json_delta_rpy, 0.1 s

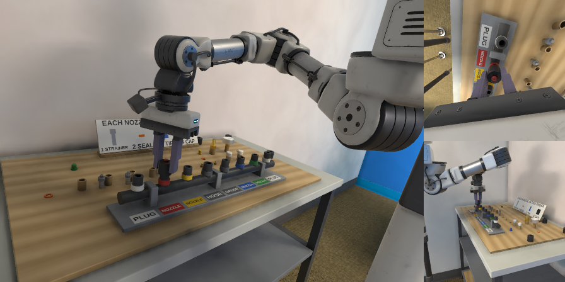R 510 253 106, 0 0 -100, 86 51 0, 28. Base. Camera 76 496 312, 74 -61 -28, -60 -79 14

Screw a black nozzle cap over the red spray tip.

{"arm": {"grip": 0.39}}
